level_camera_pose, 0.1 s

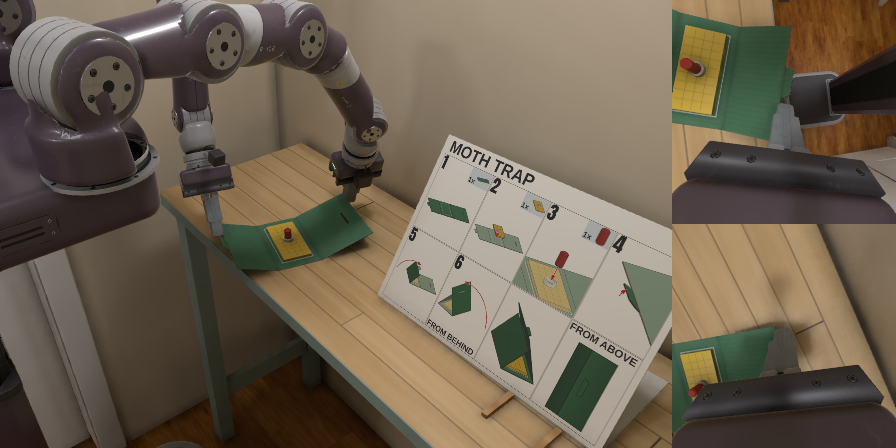R 22 652 1094, -13 92 38, 93 -2 37, 0. L -237 660 976, 19 86 -48, -93 -1 -38, 0. Base. Camera 695, -1 55 83, 100 1 0
R506663524487592538593498537000 L441665494519586452407499462000 B500500500

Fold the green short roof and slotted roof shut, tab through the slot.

R503658522485592537593500537000 L443661495520586452407500462000
